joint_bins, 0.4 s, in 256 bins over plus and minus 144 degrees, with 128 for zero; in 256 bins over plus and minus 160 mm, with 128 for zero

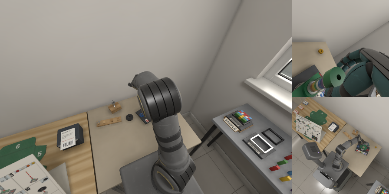R joints -21 18 -27 113 -42 38 90, 488 -113 185, 0 -3 -100, 46 -89 2, 49, tips 13 9 105, 18 70 106, 3 70 105. Torso joints 579. Base. Camera 12 127 750, 62 -27 -74, -40 -92 0

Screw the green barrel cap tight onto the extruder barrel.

149 123 143 133 147 111 82 155 128 128 128 128 128 128 128 128 128 128 128 128 128
